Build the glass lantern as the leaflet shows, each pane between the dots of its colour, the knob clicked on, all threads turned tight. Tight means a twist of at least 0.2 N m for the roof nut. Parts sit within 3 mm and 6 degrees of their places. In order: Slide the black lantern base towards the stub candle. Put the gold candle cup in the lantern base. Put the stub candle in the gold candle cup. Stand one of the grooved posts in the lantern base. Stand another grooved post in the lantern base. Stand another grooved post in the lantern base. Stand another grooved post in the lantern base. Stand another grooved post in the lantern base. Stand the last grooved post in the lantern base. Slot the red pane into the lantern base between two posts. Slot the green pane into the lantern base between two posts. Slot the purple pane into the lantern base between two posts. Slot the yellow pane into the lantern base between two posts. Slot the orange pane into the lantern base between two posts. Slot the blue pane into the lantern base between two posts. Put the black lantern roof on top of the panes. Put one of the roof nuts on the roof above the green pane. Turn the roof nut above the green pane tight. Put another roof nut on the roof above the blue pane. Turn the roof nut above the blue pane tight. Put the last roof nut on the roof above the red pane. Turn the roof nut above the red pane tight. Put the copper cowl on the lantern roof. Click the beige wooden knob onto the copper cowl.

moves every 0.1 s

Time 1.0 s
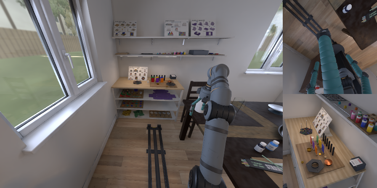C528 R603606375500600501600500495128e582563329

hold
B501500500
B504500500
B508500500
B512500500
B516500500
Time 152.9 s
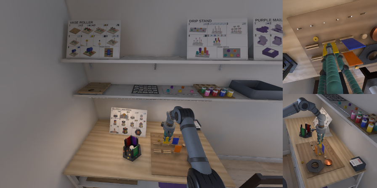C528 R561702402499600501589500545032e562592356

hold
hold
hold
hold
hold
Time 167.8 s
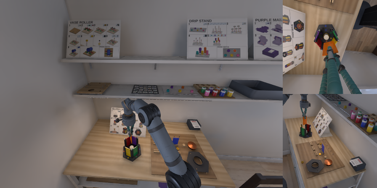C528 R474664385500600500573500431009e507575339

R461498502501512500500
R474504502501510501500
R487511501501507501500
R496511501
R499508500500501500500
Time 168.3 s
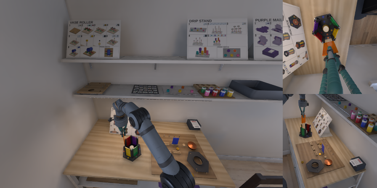C528 R462667386500600501561501421009e498581340

R500504500
R499502500
hold
hold
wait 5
R500501499
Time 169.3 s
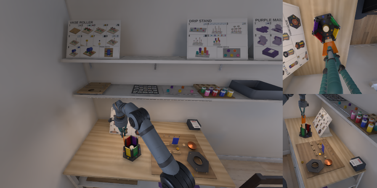C528 R461668386500600501561501421009e497582341

R500503499
R501504499
R501504499
R500504500501500501500
R500504500
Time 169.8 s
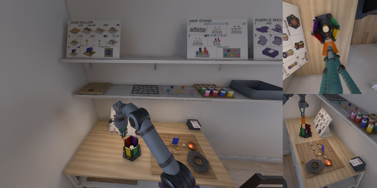C528 R461670385499600502561502421009e498582340

R500504500500500500500
R500504500
hold
R500501500
hold
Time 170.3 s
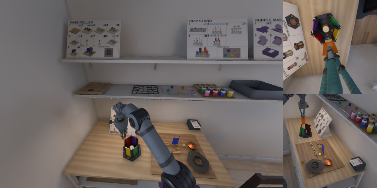C528 R461672385499600502561502421009e498583341

hold
hold
R500511500
R500523500
R500533500e499517506
R500538501
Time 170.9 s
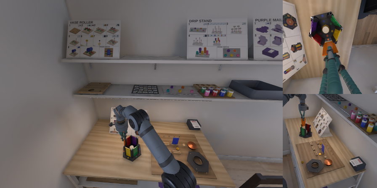C528 R461681385500600501561501421009e497587342

R500539501
R500535500
R499527500
R500518500
R500511500
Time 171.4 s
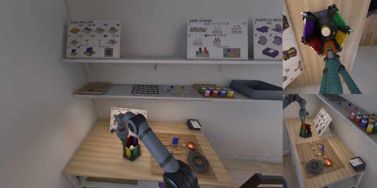C528 R461697386499600501561501420009e495596345

R500507500
R500504500
hold
hold
R500501500500500500511
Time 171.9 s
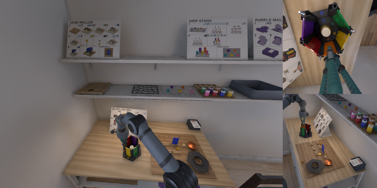C528 R461699386499600502561502421009e495597346

hold
hold
hold
hold
hold
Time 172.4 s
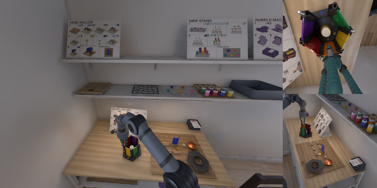C528 R461700386499600502561502421020e495597346

hold
hold
R500488500
R501475500500500500512
R503463500500499500500
R509459501500497500500
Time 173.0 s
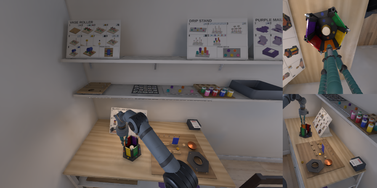C528 R461692386499600502561502421023e496591344

R526472503499492500500
R544491505499486499500
R554500507499483499500
R554500507499483500500
R553500506499483500500
